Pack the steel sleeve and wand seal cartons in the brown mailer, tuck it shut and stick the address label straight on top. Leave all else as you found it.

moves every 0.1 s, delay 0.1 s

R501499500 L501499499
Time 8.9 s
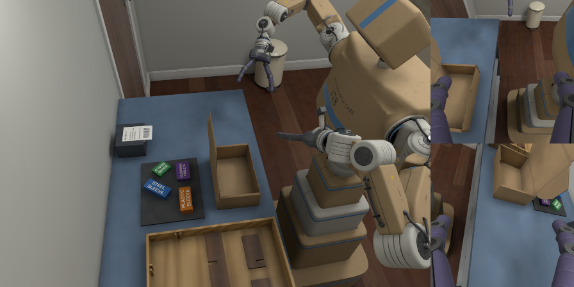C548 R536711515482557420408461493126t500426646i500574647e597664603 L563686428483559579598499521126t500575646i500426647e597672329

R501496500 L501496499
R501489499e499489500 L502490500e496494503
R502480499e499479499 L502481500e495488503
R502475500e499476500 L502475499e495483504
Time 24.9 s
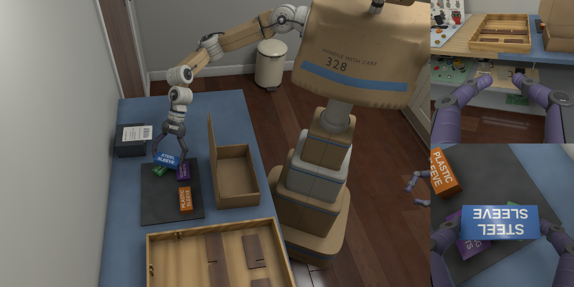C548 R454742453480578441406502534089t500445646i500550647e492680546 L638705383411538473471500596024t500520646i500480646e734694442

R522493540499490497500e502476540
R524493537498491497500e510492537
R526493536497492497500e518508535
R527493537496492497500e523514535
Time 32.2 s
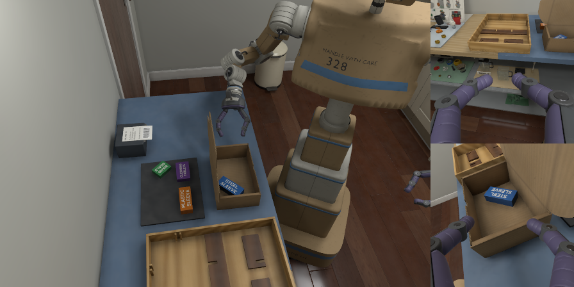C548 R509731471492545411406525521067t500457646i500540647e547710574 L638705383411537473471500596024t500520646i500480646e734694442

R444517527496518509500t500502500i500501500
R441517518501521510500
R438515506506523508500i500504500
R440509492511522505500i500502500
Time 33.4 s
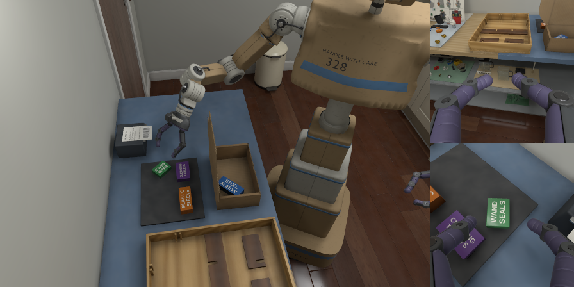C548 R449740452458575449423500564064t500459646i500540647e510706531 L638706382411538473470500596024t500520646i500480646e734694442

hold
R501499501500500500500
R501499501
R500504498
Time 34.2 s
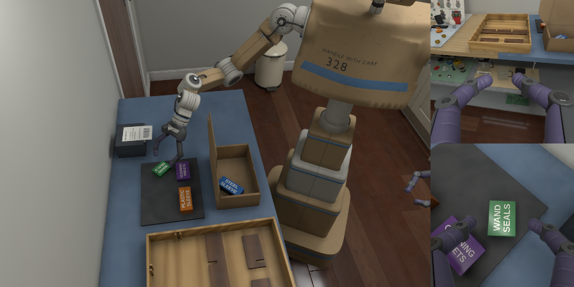C548 R448748448459577451423500564064t500459646i500540647e510706528 L638705383411538473470500596024t500520646i500480646e734694442

R496519494
R498512497
R500504499
R500500501500500500500
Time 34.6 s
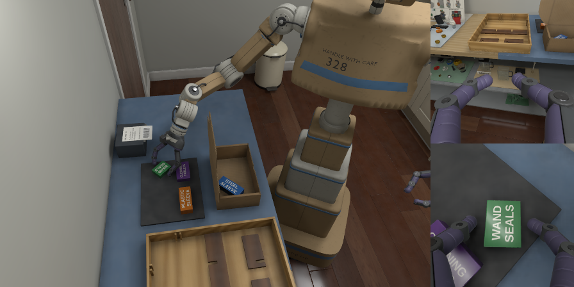C548 R446755446459577451423500564064t500459646i500540647e510706527 L638705383411538473470500596024t500520646i500480646e734694442

hold
Rt500505500i500495500
hold
Rt500505500i500495500
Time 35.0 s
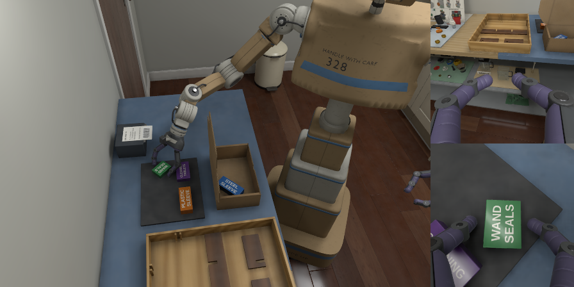C548 R446756446459577451423500564060t500462646i500538647e510706526 L638705383411538473471500596024t500520646i500480646e734694442

Rt500505500i500495500
Rt500505500i500495500
Rt500506500i500495500
Rt500506500i500495500
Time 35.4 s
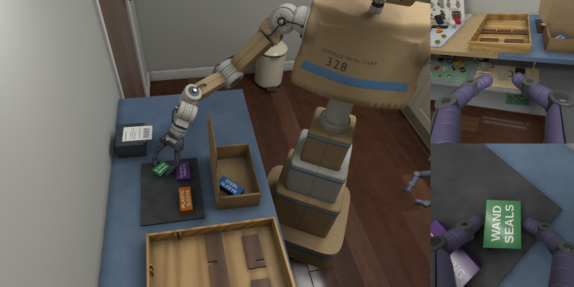C548 R446756446459577451423500564048t500468646i500533647e510706527 L638705383411538473471500596024t500520646i500480646e734694442

Rt500506500i500495500
Rt500503500i500495500
Rt500503499i500495499
Rt500507498i500490498
Rt500510497i500486496
hold
Rt500510497i500485496
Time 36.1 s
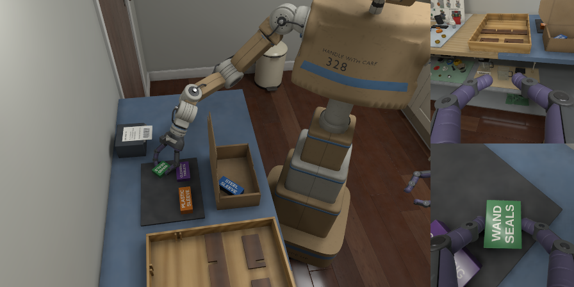C548 R446756446459577451423500564039t500473646i500529647e510706527 L638705383411538473471500596024t500520646i500480646e734694442

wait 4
R502498500
hold
hold
hold
R509490511498498502500
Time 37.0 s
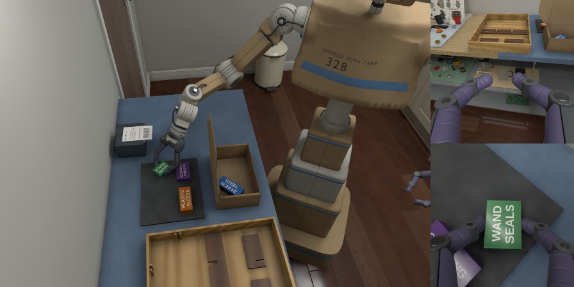C548 R446756446459577451423500564039t500473646i500529647e510706526 L638705383411538473471500596024t500520646i500480646e734694442

R519482523495496504500
R532483537493492506500e520512555
R541488544492489508500e529510567
R547492546492487509500e537505570
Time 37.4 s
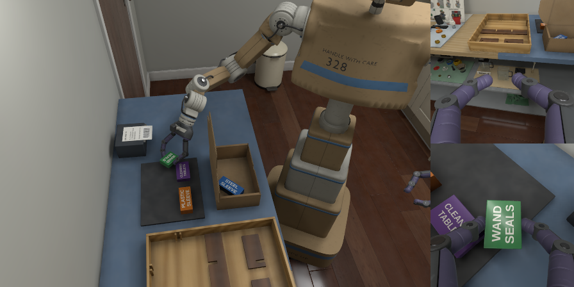C548 R458750459458569440417498556039t500473646i500529647e518711547 L638705383411537473471500596024t500520646i500480646e734694442

R550493545492485509500
R552492541493482509500
R553491537495480508500
R555487530496477508500
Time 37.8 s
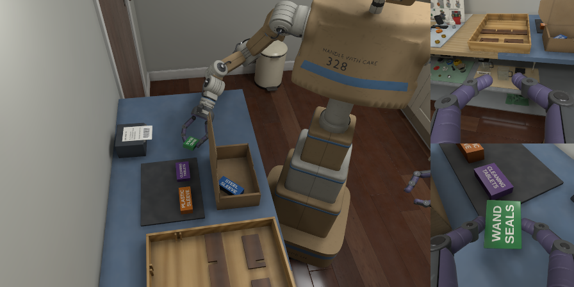C548 R476747474465559427408492538039t500473646i500529647e532710567 L638705383411537473471500596024t500520646i500480646e734694442

R558482522497474507500
R556477507498472506500
R554471493499471504500
R547468477498474502500
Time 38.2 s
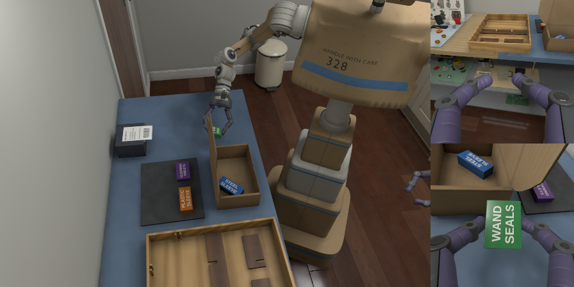C548 R500739480488554417401484503039t500473646i500529647e540701583 L638705383411537473471500596024t500520646i500480646e734694442

R540466465497477499500
R532465456496480496500
R526465450495483494500
R520467448495486493500
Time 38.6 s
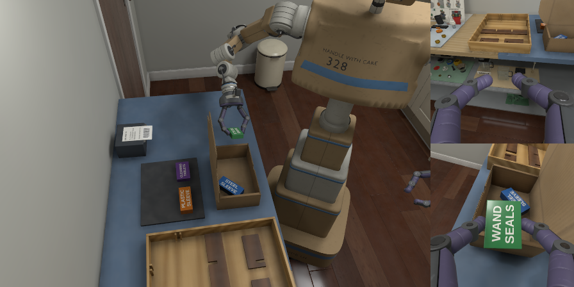C548 R517724461518549415405486471039t500473646i500529647e518698573 L638706383411538473470500596024t500520646i500480646e734694442

R516467447496488492500
R513467446496489491500
R510469447497491491500
R507473455497493492500
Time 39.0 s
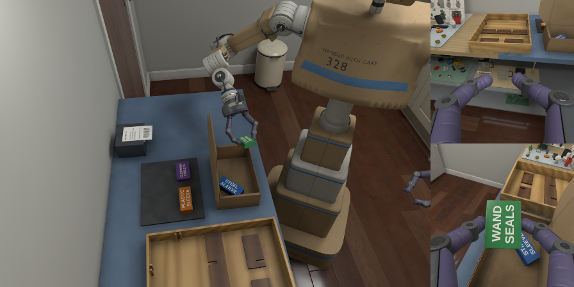C548 R523712442535542416409494459039t500473646i500529647e506696556 L638706383411538473470500596024t500520646i500480646e734694442

R505478465498495493500
R504487481
R502494494499499498500
hold
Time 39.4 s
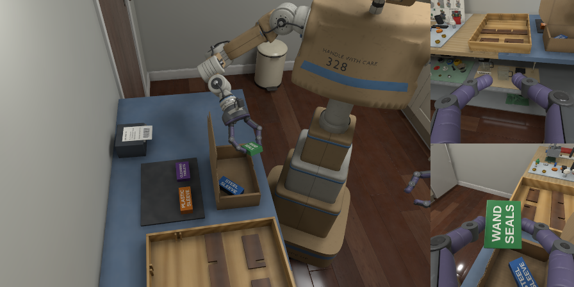C548 R525705429543538418411500454039t500473646i500529647e500696538 L638705383411538473470500596024t500520646i500480646e734694442

hold
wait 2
R500499501
R500500501
hold
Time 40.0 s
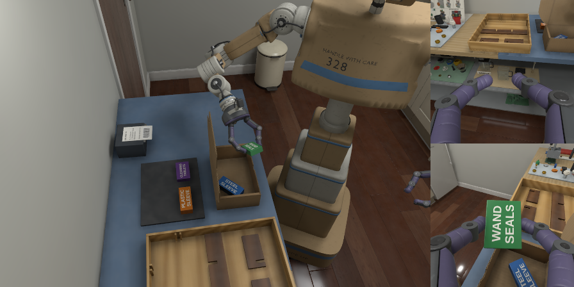C548 R525706429543537418411500454039t500473646i500529647e501696538 L638706383411538473470500596024t500520646i500480646e734694442

hold
hold
B500501498
B501503492
B502507484
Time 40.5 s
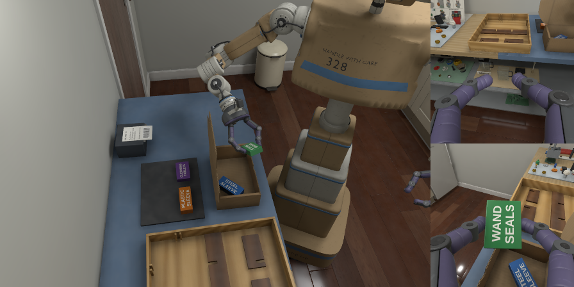C548 R525706429543537418411500454039t500473646i500529647e501696538 L638705383411538473471500596024t500520646i500480646e734694442

B504511474
B505515466
B507518457
B508521450
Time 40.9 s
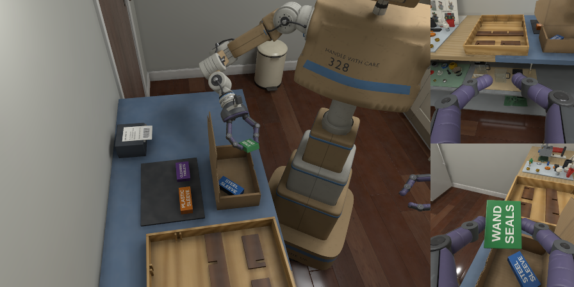C548 R522706434536537415408501461039t500473646i500529647e509696546 L631705378409538480479500598024t500520646i500480646e731694427

B509525441
B510528435
B512530429
B513531426
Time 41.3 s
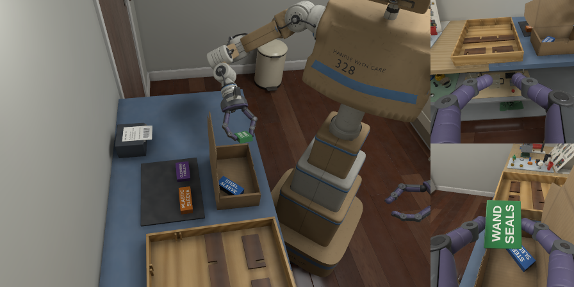C548 R519706445521537409402500478039t500473646i500529647e526696558 L616705372407538496496500600024t500520646i500480646e722694400

B513533421
B514535417
B514535416
B514536413
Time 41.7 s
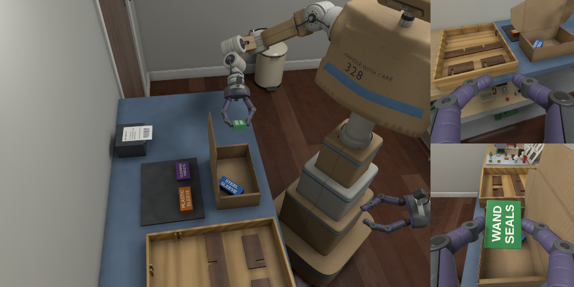C548 R517706461499537407400500501039t500473646i500529647e550696569 L594705366409538518519500598024t500520646i500480646e704694369

B514535415
B515536415
B514534418
B513533421
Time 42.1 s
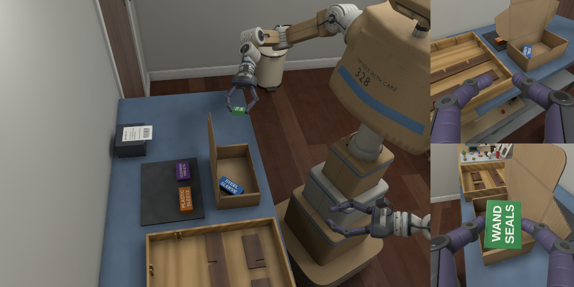C548 R519706477476537410403500526039t500473646i500529647e578696574 L570705367416538540543500590024t500520646i500480646e677694342

B512532424
B512530428
B511527435
B510526440
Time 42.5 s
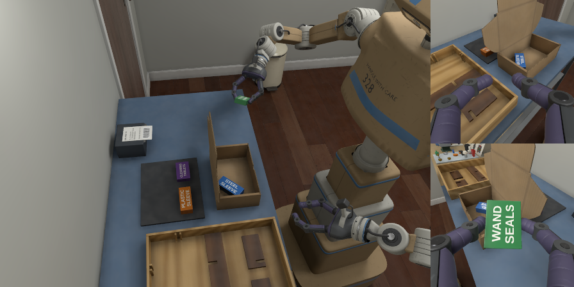C548 R524706491457537418411500546039t500473646i500529647e602696573 L550705372427538557562500579024t500520646i500480646e650694325

B508522448
B507519455
B505515464
B504512472
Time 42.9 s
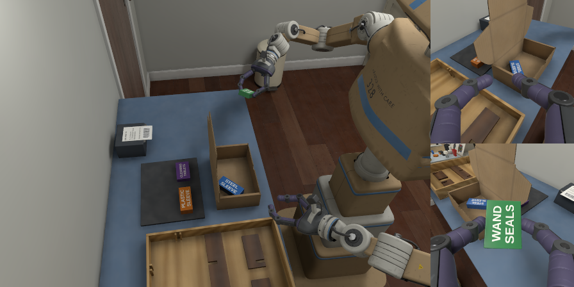C548 R529706499446537425419500558039t500473646i500529647e617696570 L537706377436538567572500569024t500520646i500480646e632694318

B503508481
B502504490
hold
hold
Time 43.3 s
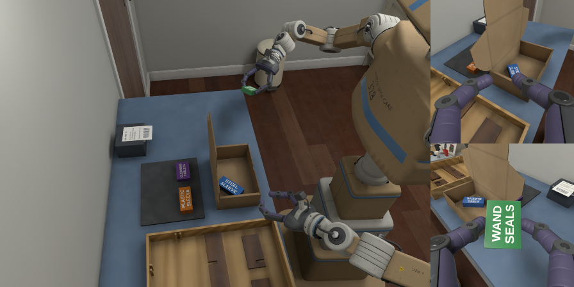C548 R530706502442537427422500562039t500473646i500529647e620696568 L533706380439538570576500565024t500520646i500480646e626694316

hold
hold
hold
R497506488501504498500
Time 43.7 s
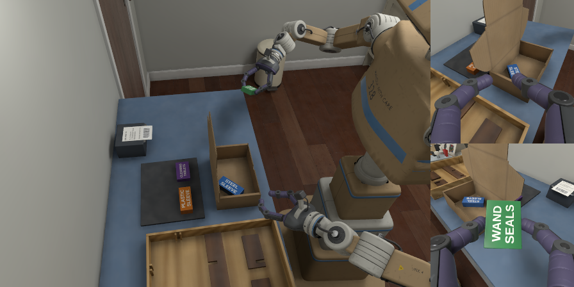C548 R530706502442537427422500562039t500473646i500529647e620696568 L533705380439538570576500566024t500520646i500480646e626694316

R493515475503508496500
R488523461504512493500
R485528452505515491500
R484531446506517490500
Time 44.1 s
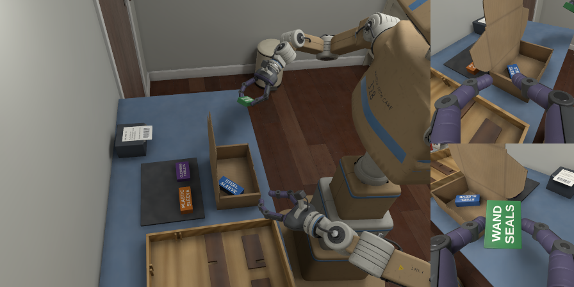C548 R525715488436546439432504574039t500473646i500529647e613704557 L533705380439538570575500566024t500520646i500480646e626694316

R484531445506517490500
R485530443507517489500
R486528444507517489500
R489525448507517489500
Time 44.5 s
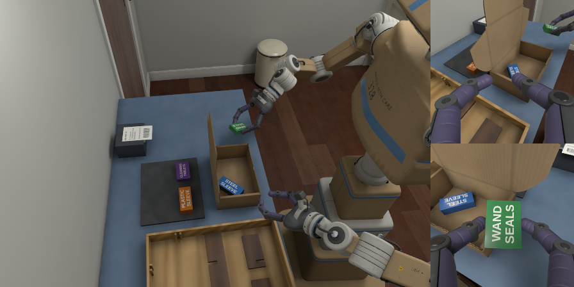C548 R518729465432561460453505588039t500473646i500529647e601712532 L533706380439538570575500566024t500520646i500480646e626694316

R494520459507515491500
R497511476505510494500
R500503493
hold
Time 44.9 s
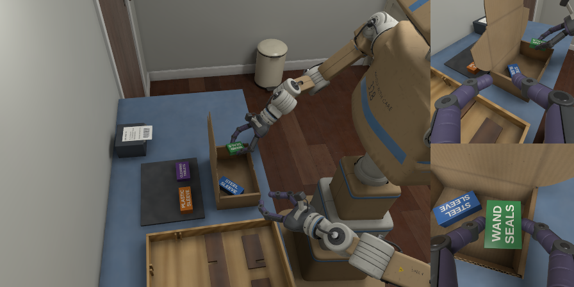C548 R516735453433570474466502594039t500473646i500529647e596710520 L533706379439537570575500566024t500520646i500480646e626694316

hold
hold
hold
R499506488501507498500
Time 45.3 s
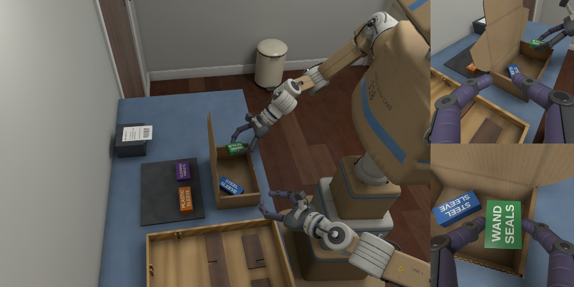C548 R516735454433570474466502594039t500473646i500529647e596710520 L533706380439537570576500566024t500520646i500480646e626694316

R498514476502513495500
R498520473503514494500
R499524477503513495500e490489463
R500527486502509497500
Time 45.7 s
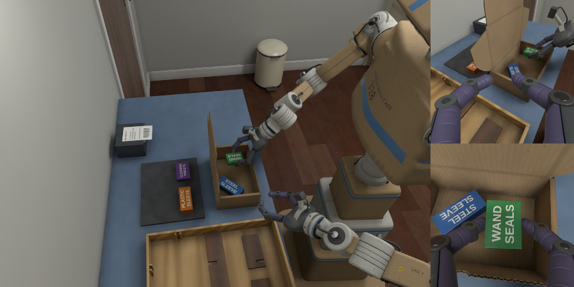C548 R515743444435575489484501599039t500473646i500529647e590705507 L533706379439538570575500566024t500520646i500480646e626694316

R501528493501505498500
R501525498
R502519500e504503492
R502513501e504504494
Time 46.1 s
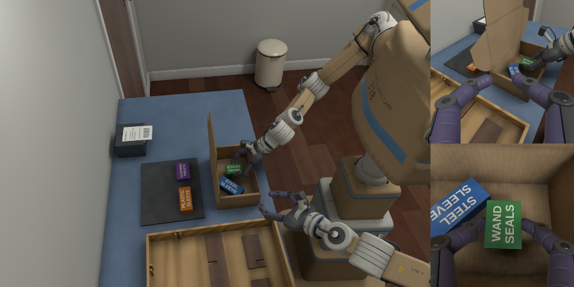C548 R515754442436577493489500599039t500473646i500529647e590705502 L533706380439538570576500566024t500520646i500480646e626694316

R502507501
R501502501
hold
hold
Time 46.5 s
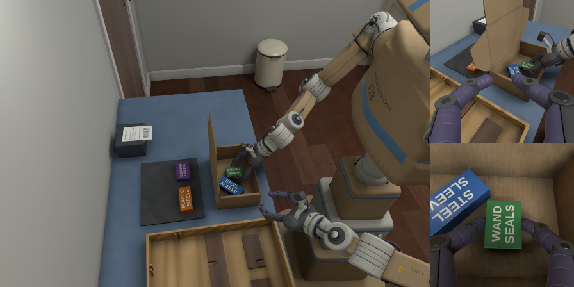C548 R515757442436577493488500599039t500473646i500529647e591706502 L533706380439537570576500566024t500520646i500480646e626694316

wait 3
R502498502500501500500
hold
hold
R501498501
hold
Rt500507498i500489497
Rt500502499i500496499
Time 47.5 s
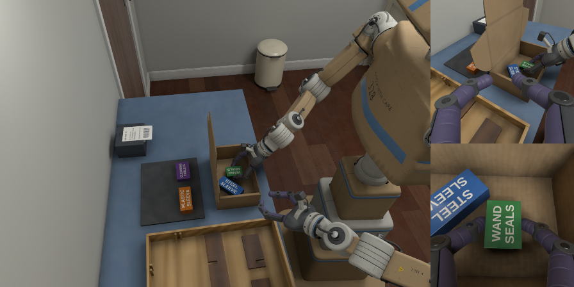C548 R515756442436577493489500599041t500472646i500530647e591706502 L533706380439537570576500566024t500520646i500480646e626694316

Rt500499500i500501500
Rt500497500i500503500
Rt500495500i500505500
Rt500491500i500508500
Rt500493500i500505500
Rt500496500
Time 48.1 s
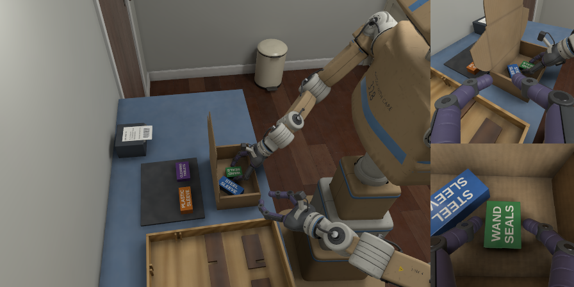C548 R515756442436577493489500599054t500465646i500536647e591706502 L533706380439537570576500566024t500520646i500480646e626694316

R501496502
R502482503500499502500
R502467505499498506500t500506500i500494500 L500498502
R501457516498495515500t500512500i500488500 L493496505497502503500t500496499i500506499
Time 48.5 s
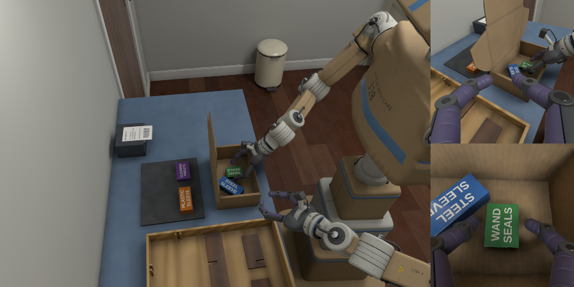C548 R515752442435575493488500599057t500463646i500537647e591706503 L533706380439537570576500566024t500520646i500480646e626694316

R501458528497490522500t500512500i500488500 L484494509494504507500t500498500i500502500
R496465544495484522500t500512500i500488500e497486580 L476492515491505510500t500494499i500507498
R489471554494479520500t500502500i500497500e509483586 L472490519490506512500t500501501i500499501
R481474553494474515500t500505499i500492498e514477578 L470488520490506514500
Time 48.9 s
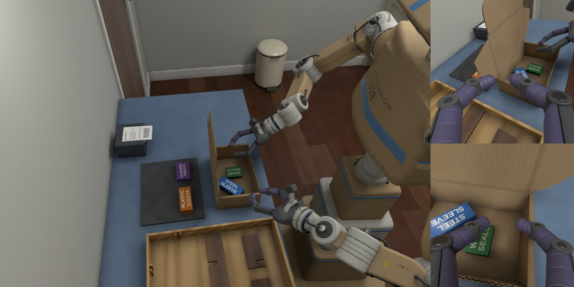C548 R512734458419551473468500595028t500478646i500523647e590701535 L524703385440538570579516559015t500516646i500485645e615693320

R475476548494470511500t500501500i500498500e510469564 L468487520490506515500i500497501
R471478541494468507500t500505499i500494499e499464543 L468488519491506516500t500501500
R469479536495468505500t500502501i500498501e489465522 L468488519492507516500
R469479532495469505500t500502499i500497499e478468502 L471489518494507515500
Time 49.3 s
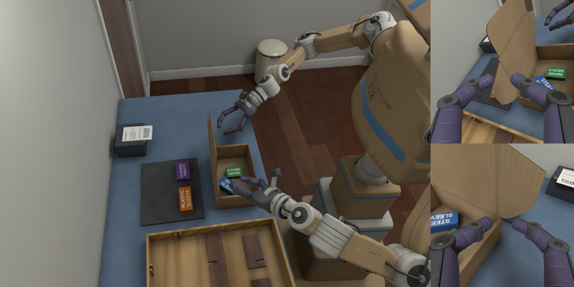C548 R502726472430539441435500576021t500480645i500519646e592692553 L512699392439534571578538549020t500519646i500482646e606692325

R472481527495472504500t500499500i500501500 L476490516496505513500
R480485519496479502500t500501500i500500501 L482492512498504511500
R487486512497485502500t500500501i500501501 L488493508499503508500
R495491505 L494495503500501505500
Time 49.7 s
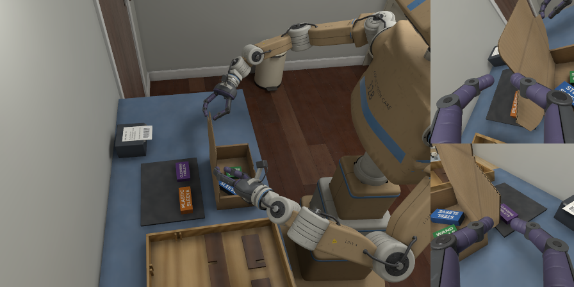C548 R492720482453532417413500549020t500481646i500518647e582680549 L501696398439527575574554540020t500519646i500482646e596690332

L499497501500500502500
L502499500500500500500
hold
hold
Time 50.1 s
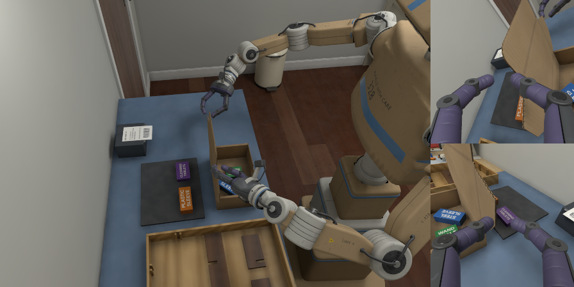C548 R491718483456531415411500546020t500481646i500518647e578677546 L500695399439526575573556540020t500519646i500482646e595690333

hold
R502498499
R503498498
hold
hold
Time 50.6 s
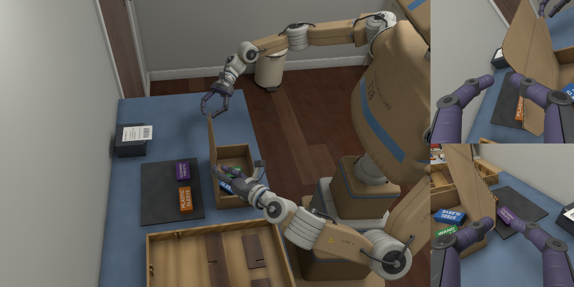C548 R491719482457531415411500546020t500481646i500518647e578677546 L500695399439526575573556540020t500519646i500482646e595690333

hold
R502500490 L500499509
R502500479t500505500i500495500 L499499518
R502500475500499500500 L498498522
R502500478t500506500i500495500 L498497521
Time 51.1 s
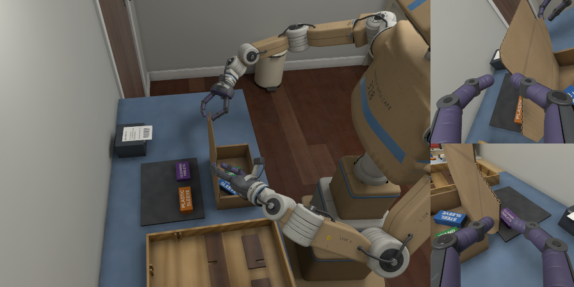C548 R491719478457531415411500546019t500482646i500518647e578678544 L500695402439526575573556540020t500519646i500482646e594691335

R503499486t500505500i500494500 L498498520
Rt500505500i500495500 L499499518498501502500
Rt500505500i500494500 L500498512490504513500
Rt500505500i500494500 L502498504480508525500
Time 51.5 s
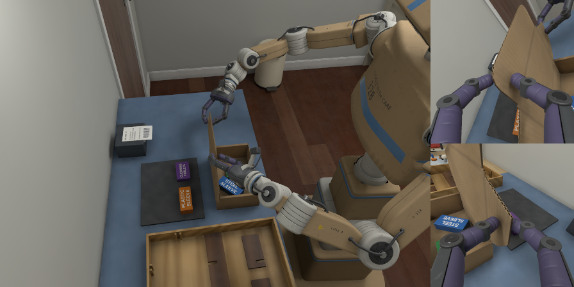C548 R491719472457531415411500545005t500489646i500511647e577679541 L498695411439526575572557539020t500519646i500482646e591691340

R503498500t500503499i500495498 L508499500474511532500
R505498500t500507496i500488494 L515500500471512536500
R509499501t500512493i500481489 L525502503469513539500
R512499502t500513493i500481490 L533506504467514541500
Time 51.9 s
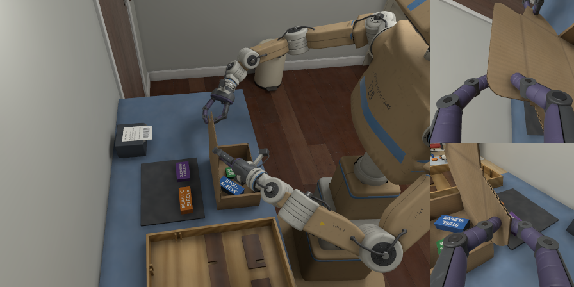C548 R492719472457531415411500545001t500491646i500509647e578679543 L502696412439526575537593498021t500519646i500481647e594690334

R512499501t500513494 L535511505467515541500
R511499501i500481491 L532515504468514539500i500502500
R508499500 L525519503470513537500i500504500
R505499500 L517521502471512535500
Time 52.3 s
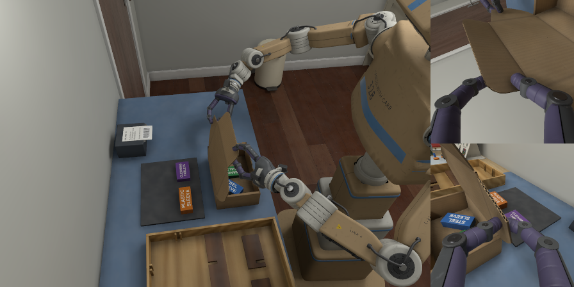C548 R496720473457531415411500545000t500492645i500509646e581681547 L515700414439525575478586453024t500519646i500479647e602691327

L510522502473512533500i500505499
L504523501474511532500i500506499
L499522500474511532500t500499499i500507498
L495520499474510531500
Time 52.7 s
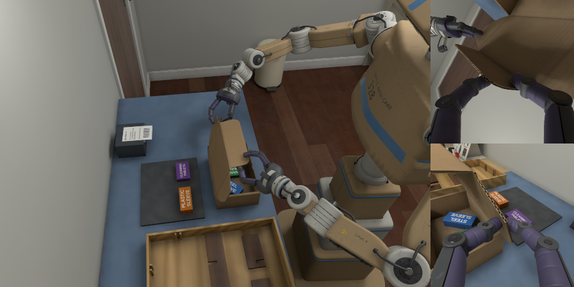C548 R497720473457531415411500545000t500493645i500509647e581681547 L518709414439525575437542435023t500519646i500480647e604692326

L492517499475509530500
R501498500 L491513498477509528500i500506499
L493508498483507520500i500505499
R501498499 L495503499491503510500t500495499i500508498
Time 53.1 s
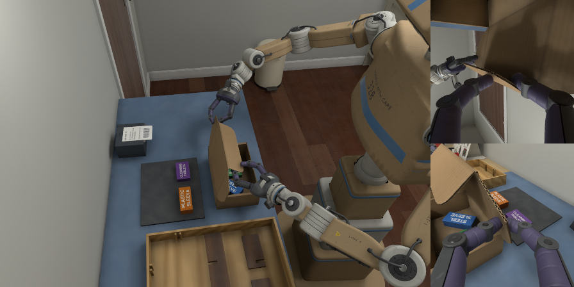C548 R496720473457531415411500545000t500493645i500509647e581681547 L515715414439525575422496438023t500520646i500481647e603692327

R499498499 L498497500502498496500t500492498i500511496e495497502
R498497499 L500491501513494483500i500511496
R497497499 L500487500520491475500t500495498i500507497
R496497499 L499484500523490472500t500501500i500499500
